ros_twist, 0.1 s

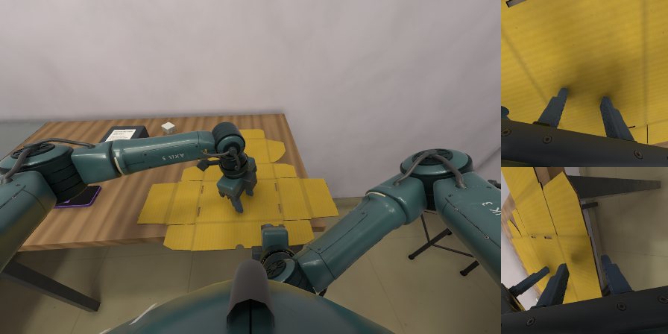R 340 -44 9, 70 4 -72, -72 -4 -70, 50. L 452 17 18, 0 -14 -99, 88 -46 7, 50. Base. Head 0 44. Camera 111 0 476, 72 0 -69, 0 -100 0

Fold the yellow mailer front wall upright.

right_twist: {linear: {x: 0.047, y: -0.001, z: 0.054}, angular: {x: 0.00, y: 0.00, z: 0.00}}
right_gripper: {position: 0.050}
left_twist: {linear: {x: 0.000, y: 0.000, z: 0.000}, angular: {x: 0.00, y: 0.00, z: 0.00}}
left_gripper: {position: 0.050}
cmd_vel: {linear: {x: 0.000, y: 0.000}, angular: {z: 0.00}}
head: {pan: 0.00, tilt: 0.00}
